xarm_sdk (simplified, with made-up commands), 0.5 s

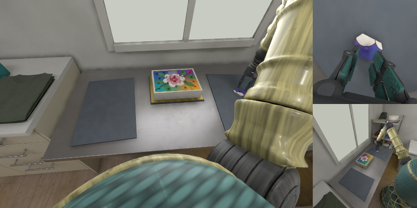R 372 -872 843, 0 0 -100, 95 33 0, 31. Base. Head -32 50. Camera 116 -42 1430, 55 -34 -77, -52 -85 0
arm.set_servo_cartesian([371.6, -872.5, 843.3, -179.7, 0.1, 109.1])
arm.set_gripper_position(233)
base.move(0.0, 0.0, 0.0)
head.move(-31.5, 49.9)

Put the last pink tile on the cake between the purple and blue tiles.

arm.set_servo_cartesian([371.5, -874.0, 817.0, -179.8, 0.1, 109.1])
base.move(-0.1, 0.0, 0.0)
